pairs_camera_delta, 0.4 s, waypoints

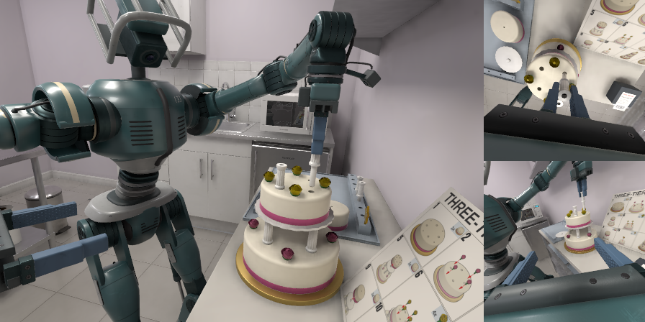R -218 87 359, 68 -11 72, 72 23 -65, 110. L 150 -29 530, -3 95 30, -23 29 -93, 21. Base. Camera 438, 4 -95 -30

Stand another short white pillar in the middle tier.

L: position x=+0 y=+23 z=+6 grip=-6 | base forward=+0 left=+0 turn_left=+0.0
